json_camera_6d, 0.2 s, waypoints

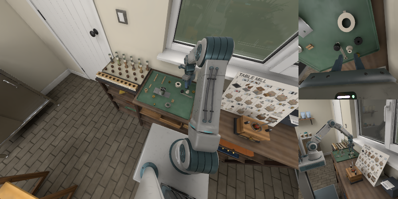R 326 -119 840, 20 67 71, 74 -58 34, 35. Base. Camera 754, 0 -50 -87
{"arm": {"position": [0.326, -0.119, 0.840], "rotation": [-0.645, -0.459, 0.611, 0.738, -0.582, 0.343], "gripper": 0.035}, "base": [0.000, 0.000, 0.000]}

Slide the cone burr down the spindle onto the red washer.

{"arm": {"position": [0.326, -0.115, 0.849], "rotation": [-0.719, -0.290, 0.632, 0.621, -0.677, 0.395], "gripper": 0.035}, "base": [0.000, 0.000, 0.000]}
